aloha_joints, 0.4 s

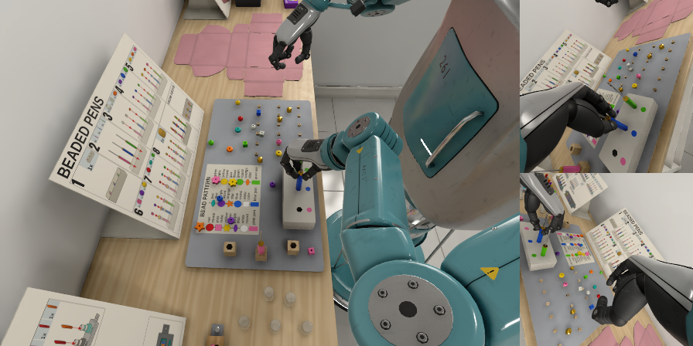R joints 23 46 -17 139 49 -90 20, 388 -210 212, 0 0 -100, 87 50 0, 15, tips 17 26 106, 17 68 108, 6 44 74. L joints 81 31 -110 129 25 -70 84, 360 41 117, 0 0 -100, -87 50 0, 4, tips 15 -38 124, 24 -56 125, 6 -58 125. Torso joints 359. Base. Camera 438 398 660, 2 -55 -84, -100 -3 -1
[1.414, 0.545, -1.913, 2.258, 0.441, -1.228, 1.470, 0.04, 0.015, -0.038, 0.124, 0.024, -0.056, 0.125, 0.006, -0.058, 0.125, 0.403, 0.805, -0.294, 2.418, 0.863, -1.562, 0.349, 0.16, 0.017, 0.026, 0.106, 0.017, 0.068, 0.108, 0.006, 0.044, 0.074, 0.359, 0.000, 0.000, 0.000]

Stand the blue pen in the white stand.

[1.392, 0.549, -1.941, 2.230, 0.402, -1.179, 1.451, 0.00, 0.016, -0.043, 0.123, 0.023, -0.053, 0.124, 0.006, -0.055, 0.123, 0.401, 0.804, -0.295, 2.418, 0.861, -1.561, 0.348, 0.16, 0.017, 0.026, 0.106, 0.017, 0.068, 0.108, 0.006, 0.044, 0.074, 0.359, 0.000, 0.000, 0.000]
